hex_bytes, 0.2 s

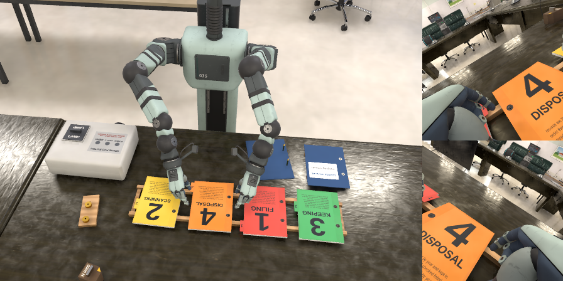R -82 1104 832, 37 93 -2, -7 1 -100, 36, tips 13 6 105, 13 72 105, 5 37 62, -8 34 56. L 91 1104 817, -37 93 3, 8 0 100, 36, tips 13 -6 104, 13 -72 105, 5 -37 62, -8 -34 55. Base. Camera 1170, 0 71 71, 100 0 0

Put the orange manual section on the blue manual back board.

7AB80F8F18008008008B88008008008008008008008008008008008007B97FA90F8008008008F3800800800800800800800800800800800800800800800
